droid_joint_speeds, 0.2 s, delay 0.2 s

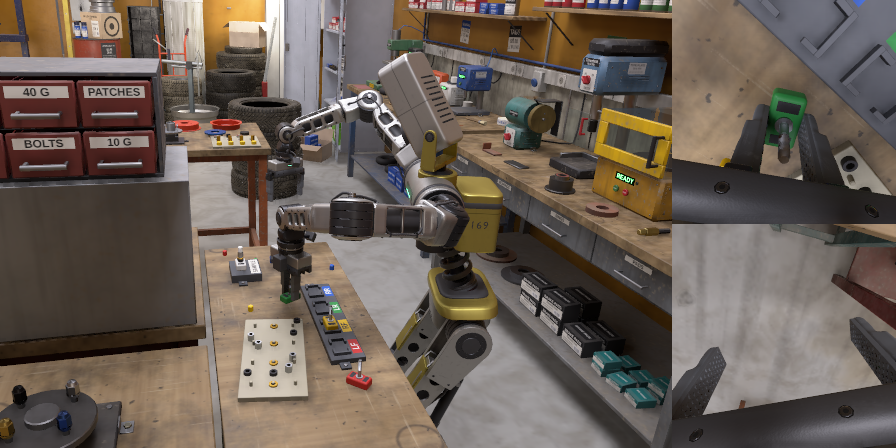R joints -41 136 26 87 -53 70 -114, 478 -355 132, 0 0 -100, 75 66 0, 110. L joints 110 41 -118 110 -80 71 -73, 416 168 42, 0 0 -100, -69 73 0, 27. Torso joints 396. Base. Camera 307 1503 757, 0 -93 -36, -100 -1 4

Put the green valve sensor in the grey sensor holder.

[0.00, 0.00, 0.00, 0.00, 0.00, 0.00, 0.00, 0.00, 0.11, 0.13, -0.02, 0.24, 0.01, 0.05, 0.80, 0.99, 0.000, 0.000, 0.000, 0.00]
